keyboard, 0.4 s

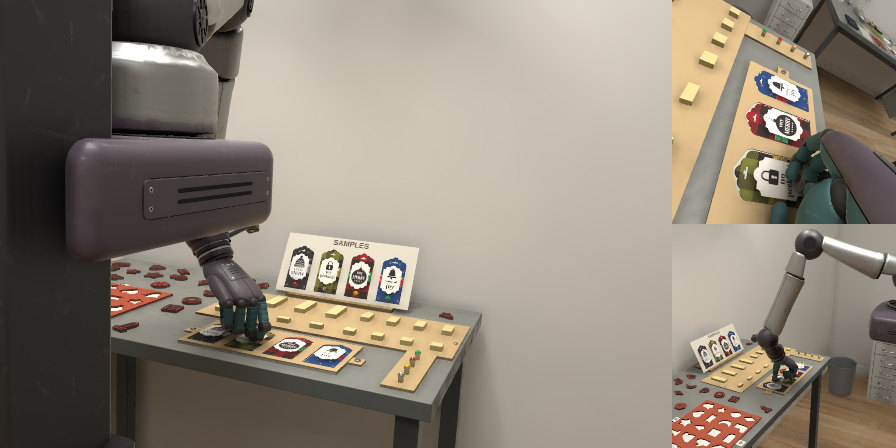R -136 348 984, -1 100 9, 75 6 -66, 13, tips 18 27 107, 17 67 107, 6 44 74, -10 40 66, -22 39 59. Base. Camera 348, 1 15 99, 100 -6 0

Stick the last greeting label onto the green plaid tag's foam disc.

> r5 w4 k1 j2 index 0 -1 1
